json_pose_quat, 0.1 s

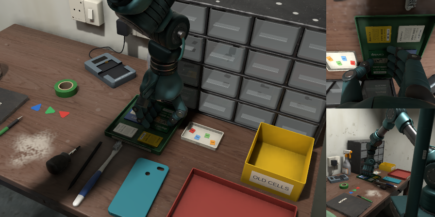R 577 265 24, -1 2 -100, -71 71 2, 35, tips 0 -27 144, 35 22 146, 12 26 147, -12 26 146, -35 25 147. Camera 355 -341 598, 27 72 -65, 94 -33 2
{"arm": {"position": [0.577, 0.265, 0.024], "rotation": [0.003, 0.383, -0.924, -0.010], "gripper": 0.035, "thumb": [0.000, -0.027, 0.144], "index": [0.035, 0.022, 0.146], "middle": [0.012, 0.026, 0.147], "ring": [-0.012, 0.026, 0.146], "little": [-0.035, 0.025, 0.147]}}

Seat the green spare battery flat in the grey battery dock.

{"arm": {"position": [0.574, 0.263, 0.040], "rotation": [-0.003, 0.383, -0.924, -0.009], "gripper": 0.020, "thumb": [0.000, -0.021, 0.142], "middle": [0.012, 0.023, 0.146], "ring": [-0.012, 0.023, 0.146], "little": [-0.035, 0.023, 0.146]}}
